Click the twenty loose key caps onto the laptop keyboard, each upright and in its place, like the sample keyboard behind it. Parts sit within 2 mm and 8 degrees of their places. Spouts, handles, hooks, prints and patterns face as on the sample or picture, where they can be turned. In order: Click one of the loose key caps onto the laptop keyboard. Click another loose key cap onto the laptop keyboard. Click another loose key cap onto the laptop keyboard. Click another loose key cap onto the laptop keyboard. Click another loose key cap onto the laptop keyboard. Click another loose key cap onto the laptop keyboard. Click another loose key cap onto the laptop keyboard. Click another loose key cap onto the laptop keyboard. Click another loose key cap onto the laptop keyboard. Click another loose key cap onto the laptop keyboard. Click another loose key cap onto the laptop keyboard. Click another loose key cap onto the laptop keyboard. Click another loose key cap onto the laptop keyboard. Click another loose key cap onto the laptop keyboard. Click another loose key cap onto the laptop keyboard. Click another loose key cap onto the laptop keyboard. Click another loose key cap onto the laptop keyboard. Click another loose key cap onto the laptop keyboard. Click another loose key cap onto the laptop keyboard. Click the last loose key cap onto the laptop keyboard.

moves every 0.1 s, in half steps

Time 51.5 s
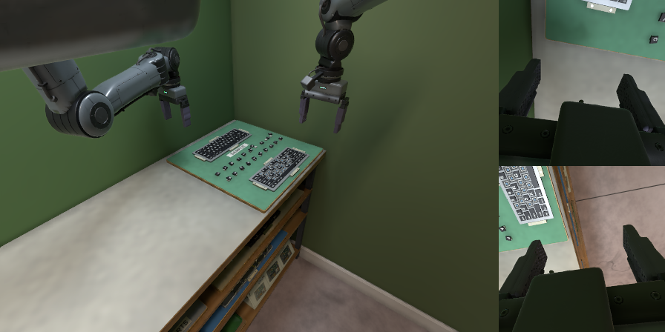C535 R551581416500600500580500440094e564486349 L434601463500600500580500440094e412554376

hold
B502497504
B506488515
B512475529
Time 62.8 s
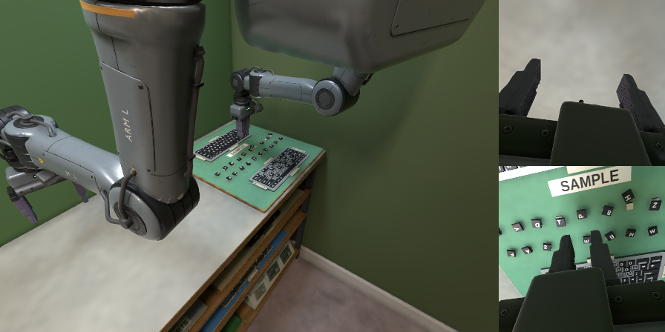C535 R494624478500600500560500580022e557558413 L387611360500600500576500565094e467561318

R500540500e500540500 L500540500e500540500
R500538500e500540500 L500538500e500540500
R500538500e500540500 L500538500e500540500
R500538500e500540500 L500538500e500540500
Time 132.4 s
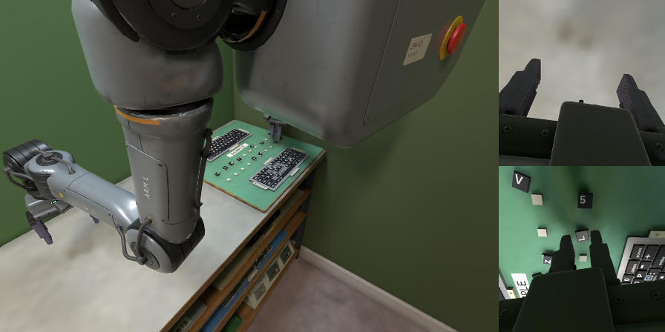C535 R531641503500600499592500460022e563576419 L387628360500600500576500565094e467580318

hold
R500512500
R500522500
R499520498
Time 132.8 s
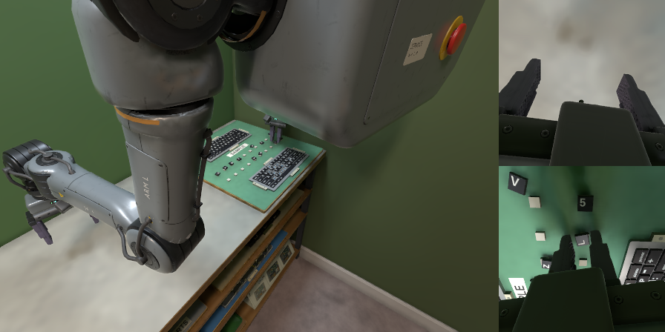C535 R531644503500600499592500460022e563576420 L387628360500600500576500565094e467580318

R500512500
R500508500
hold
hold
R500500500500500500486
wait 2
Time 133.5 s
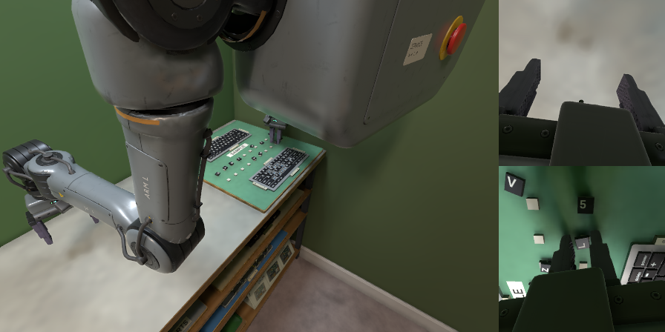C535 R531645503500600500592500460022e562576420 L387628360500600500576500565094e467580318

hold
hold
hold
hold
hold
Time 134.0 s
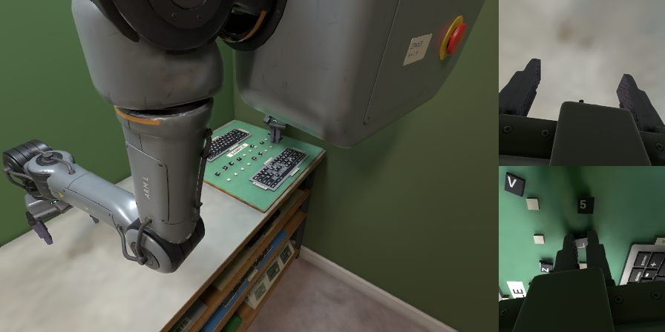C535 R531645503500600500592500460015e562576420 L387628360500600500576500565094e467580318

R502486499
R502476495500502500500
R507478479500506500500
R515484457500510500500
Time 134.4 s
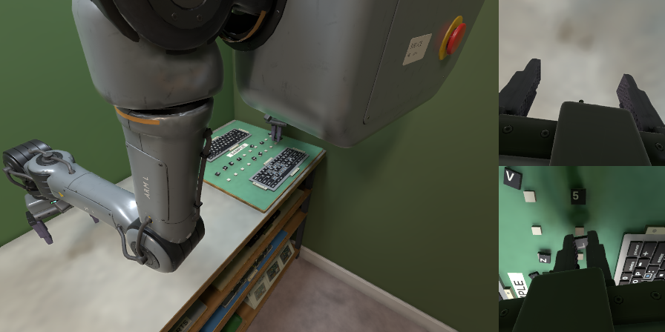C535 R532641500500600500590500457015e564577417 L387628360500600500576500565094e467580318

R521490434500512500500
R525494419500512500500
R527496415500510500500
R528500417500510500500
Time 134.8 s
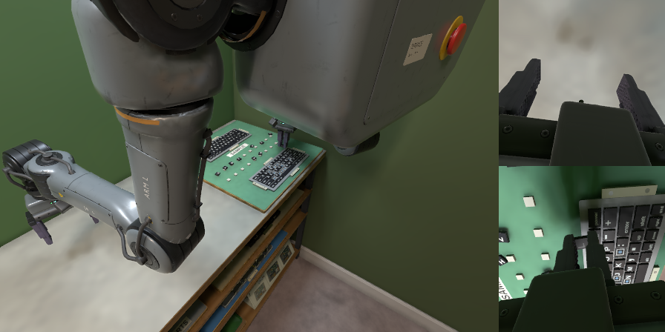C535 R538639483500600501586501450015e572581401 L387628360500600500576500565094e467580318

R525504425500510500500
R522506436498512501500
R515508453498512501500
R510508471499510498500
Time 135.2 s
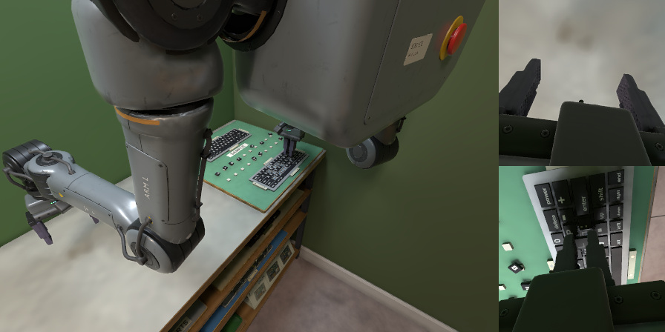C535 R542641470499600500582501442015e578582388 L387628360500600500576500565094e467580318

R505504487499506498500
R503502496
hold
hold
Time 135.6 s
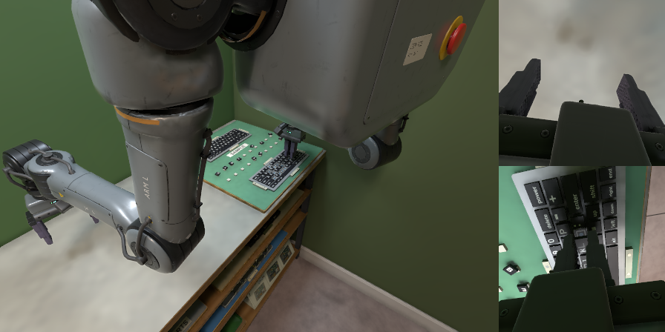C535 R542641469500600500581500441015e579581387 L387628360500600500576500565094e467580318

R498510501
R498518501
R498516501
R500510500500500500510
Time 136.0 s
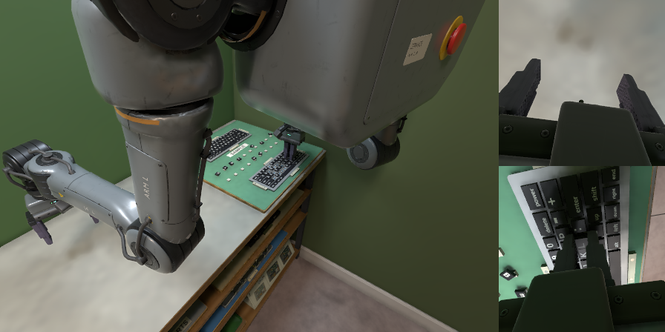C535 R542644469500600500581500441015e578582387 L387628360500600500576500565094e467580318

R500506500500500500507
hold
hold
hold
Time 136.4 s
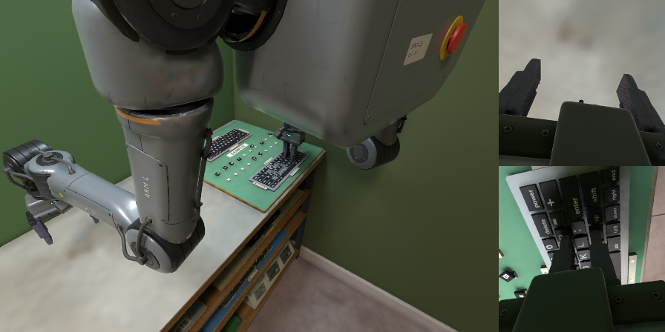C535 R542645469500600500581500441022e578581387 L387628360500600500576500565094e467580318

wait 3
R496496502
R493492504
R487494511
R485500514
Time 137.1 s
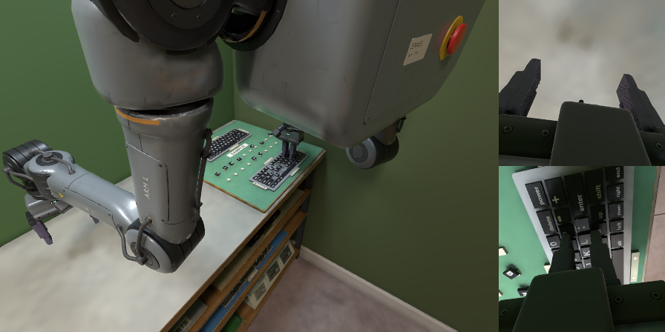C535 R541644470500600500581500441022e577582388 L387628360500600500576500565094e467580318

R489508510
R496516504
R498518501
R500520500
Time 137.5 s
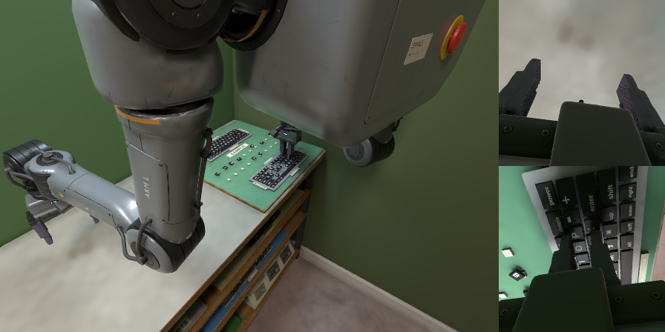C535 R539645471500600500581500441022e576581390 L388628360500600500576500565094e467580318

hold
hold
R500500500
R501482506
R500474527
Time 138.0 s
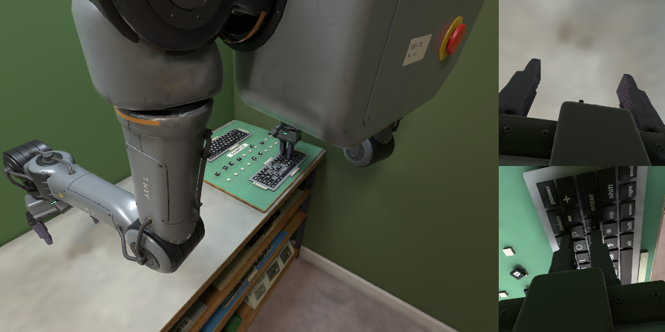C535 R539643472500600500581500441022e576582391 L387628360500600500576500565094e467580318

R499478552
R497486575
R495490594
R497494602
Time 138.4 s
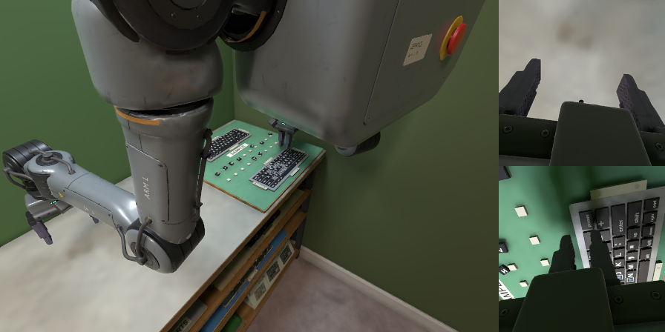C535 R538640487500600500581500441022e571581404 L387628360500600500576500565094e467580318

R496496600
R497500589
R497504575503498501500
R499506556
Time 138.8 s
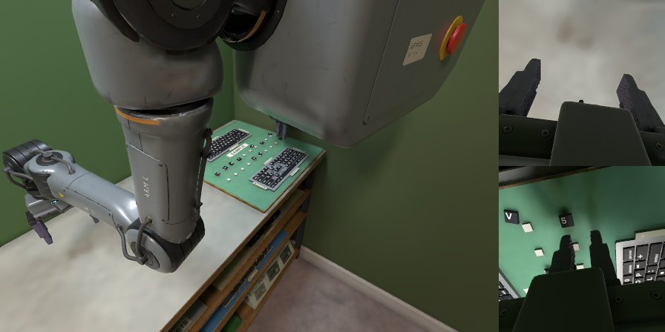C535 R538640507500600500581500441022e564575421 L387628360500600500576500565094e467580318

R500508536
R499506516
R500502504
hold
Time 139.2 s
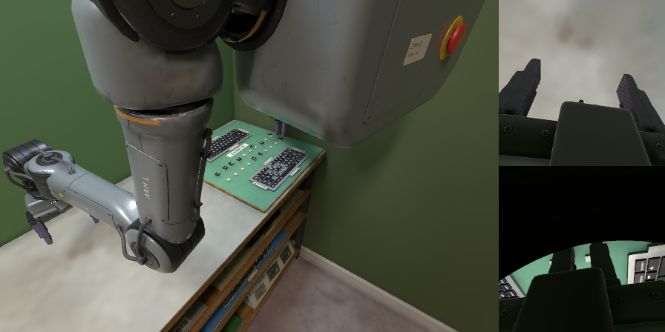C535 R537641512500600500581501441022e562573426 L387628360500600500576500565094e467580318

hold
R502512499
R502522499
R499520498
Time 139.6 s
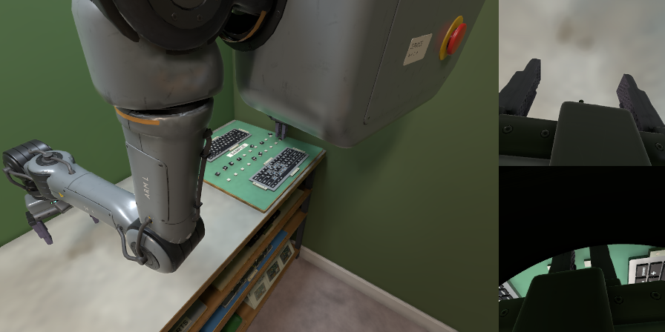C535 R538644512500600500581501441022e562573426 L387628360500600500576500565094e467580318

R500512500
R500506500
hold
hold
R500500500499500498486
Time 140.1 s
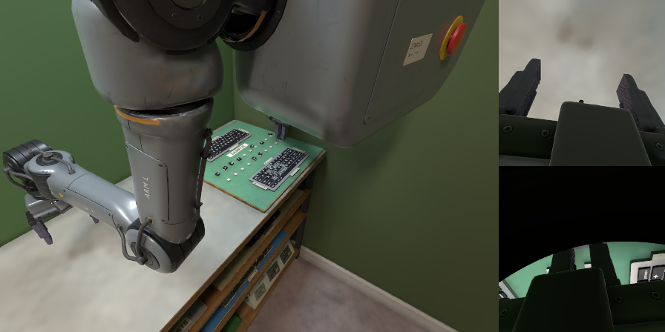C535 R538645512500600501581501441022e562573426 L387628360500600500576500565094e467580318

hold
hold
hold
hold
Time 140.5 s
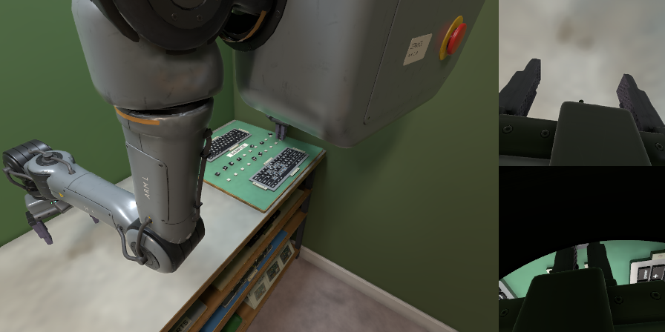C535 R538645512500600500581500441015e562573426 L387628360500600500576500565094e467580318

hold
hold
hold
R499488498500496500500
R499478494500490500500
